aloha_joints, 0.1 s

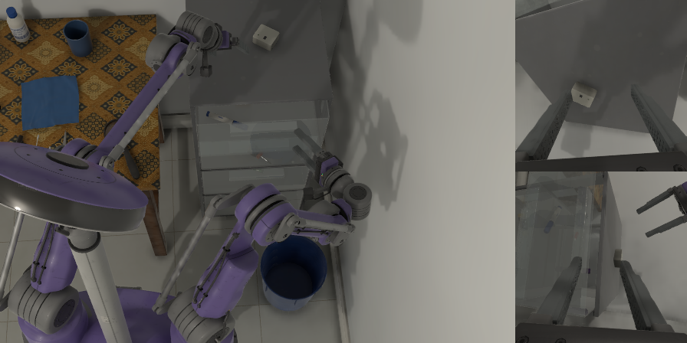R joints 47 28 142 82 86 4, 431 -359 254, 73 63 -26, 31 4 95, 52. L joints -25 38 82 4 55 26, 637 -156 322, 37 -29 -88, 0 95 -31, 80. Torso joints 264. Camera -385 -280 1875, 41 1 -91, 10 -99 4
[-0.434, 0.663, 1.438, 0.063, 0.954, 0.455, 1.00, 0.815, 0.484, 2.477, 1.423, 1.503, 0.077, 0.65, 0.264]

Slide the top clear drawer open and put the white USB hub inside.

[-0.463, 0.694, 1.467, -0.009, 0.882, 0.381, 1.00, 0.796, 0.547, 2.489, 1.386, 1.539, -0.028, 0.65, 0.264]
